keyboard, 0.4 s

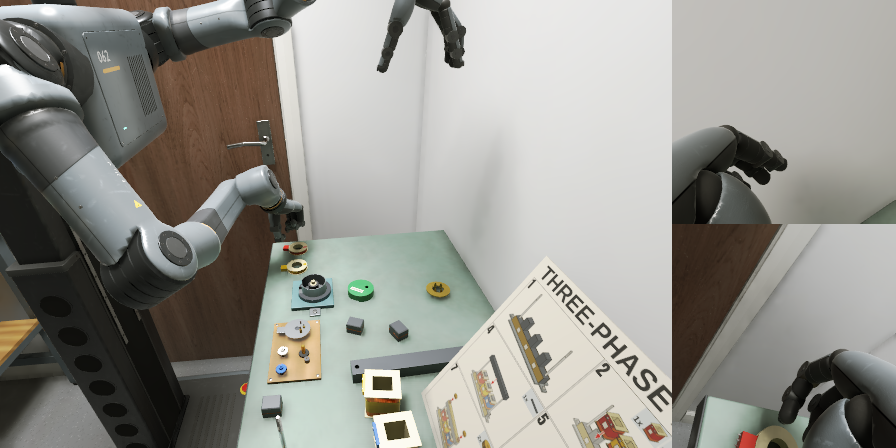R -159 497 831, 1 100 -1, 40 0 92, 13, tips 17 26 108, 26 66 109, 6 44 74, -13 40 67. L 130 65 632, 0 100 0, -100 0 -8, 96, tips 17 13 122, 29 -106 123, 6 -107 125, -18 -107 121. Camera 550, -3 49 87, 100 6 0

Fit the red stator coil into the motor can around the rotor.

R> a5 f24 w10
